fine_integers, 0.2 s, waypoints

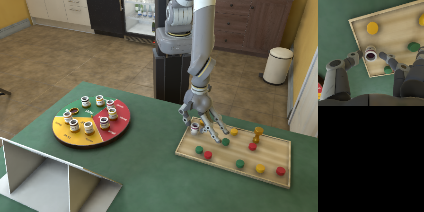R 582 -49 53, 0 0 -100, 75 66 0, 46, tips 0 -35 176, 30 125 157, 0 34 178, -30 123 159. Base. Camera 1351 -338 769, -78 14 -60, 18 98 -1
58218,-4866,5310,12971,28587,23,4569,0,-3519,17571,3034,12479,15670,0,3380,17841,-3035,12268,15886,0,0,0

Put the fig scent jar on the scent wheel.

58210,-4861,5319,12972,28587,25,2371,0,-2319,17571,3034,12564,15628,0,2080,17841,-3034,12506,15655,-16,0,1
